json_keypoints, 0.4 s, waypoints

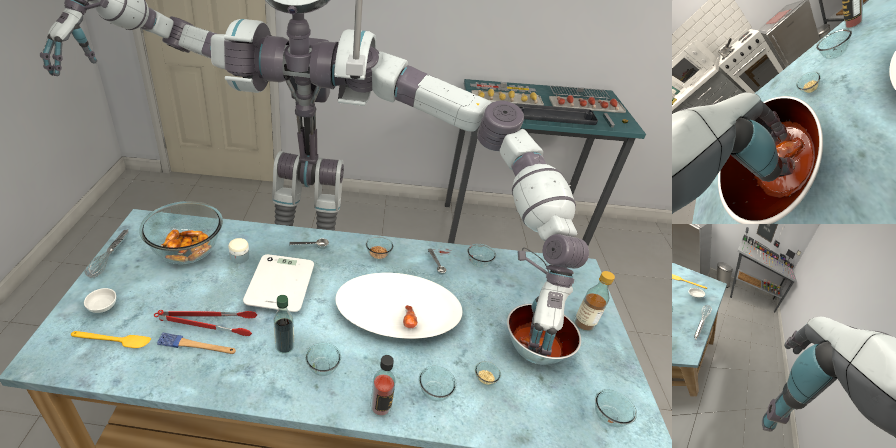R 195 -740 448, 1 0 -100, 94 -34 1, 119, tips 21 -14 152, 30 130 154, 6 130 155. L 651 817 33, -1 0 -100, -100 5 1, 29, tips 21 -32 153, 30 -81 155, 6 -81 155. Base. Camera 1605 468 1060, -78 -16 -61, -22 97 3
{"right": {"points": [193.9, -739.9, 568.1, 129.3, -716.4, 447.7, 260.2, -763.1, 448.6], "thumb": [21.3, -13.6, 151.9], "index": [29.9, 129.6, 153.6], "middle": [5.8, 130.3, 154.5]}, "left": {"points": [652.6, 817.0, 153.0, 626.9, 818.3, 33.2, 676.1, 816.0, 32.8], "thumb": [20.8, -31.6, 153.3], "index": [30.0, -81.1, 154.8], "middle": [5.9, -81.4, 154.5]}, "base": [0.0, 0.0, 0.000]}

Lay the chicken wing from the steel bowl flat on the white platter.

{"right": {"points": [190.9, -740.1, 568.5, 126.5, -716.5, 448.0, 257.4, -763.3, 449.1], "thumb": [21.2, -13.5, 151.9], "index": [30.0, 129.5, 153.6], "middle": [5.7, 130.2, 154.5]}, "left": {"points": [650.9, 816.4, 232.4, 632.7, 817.1, 112.5, 667.4, 815.5, 112.3], "thumb": [22.2, -41.4, 151.2], "index": [29.8, -74.8, 153.3], "middle": [6.0, -78.8, 153.9]}}
